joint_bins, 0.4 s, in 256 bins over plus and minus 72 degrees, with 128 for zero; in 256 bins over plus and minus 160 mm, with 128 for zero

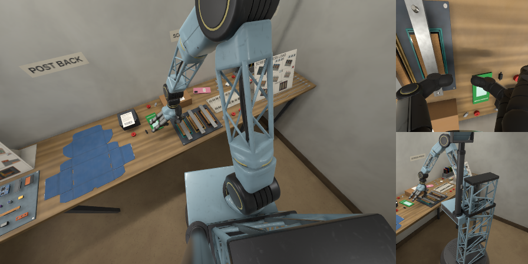R joints -15 29 14 122 8 25 -86, 541 299 80, 0 20 -98, -28 94 19, 36, tips 0 -31 158, 30 125 157, 0 29 160, -30 125 157. Torso joints 489. Base. Camera 8 194 805, 52 -7 -85, -14 -99 0

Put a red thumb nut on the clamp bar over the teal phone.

107 132 126 121 99 120 183 65 128 128 128 128 128 128 128 128 128 128 128 128 129 128 128 128
